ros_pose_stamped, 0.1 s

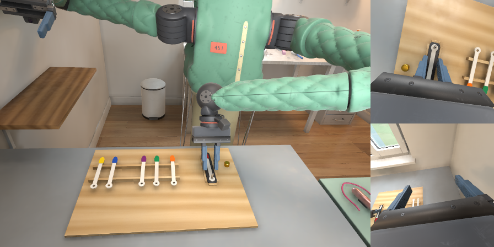R 587 -543 401, 89 13 -43, 19 -98 10, 110. L 573 -53 34, 47 9 -88, 18 -98 0, 24. Camera 1120 -106 526, -84 -5 -54, -9 99 5
right_pose: {position: {x: 0.5866, y: -0.5431, z: 0.4011}, orientation: {x: -0.840, y: -0.107, z: -0.532, w: 0.007}}
right_gripper: {position: 0.1100}
left_pose: {position: {x: 0.5730, y: -0.0533, z: 0.0343}, orientation: {x: -0.966, y: -0.088, z: -0.243, w: 0.023}}
left_gripper: {position: 0.0240}

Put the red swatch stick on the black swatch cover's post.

right_pose: {position: {x: 0.5863, y: -0.5430, z: 0.4013}, orientation: {x: -0.840, y: -0.107, z: -0.532, w: 0.007}}
left_pose: {position: {x: 0.5749, y: -0.0601, z: 0.0539}, orientation: {x: -0.966, y: -0.088, z: -0.243, w: 0.022}}
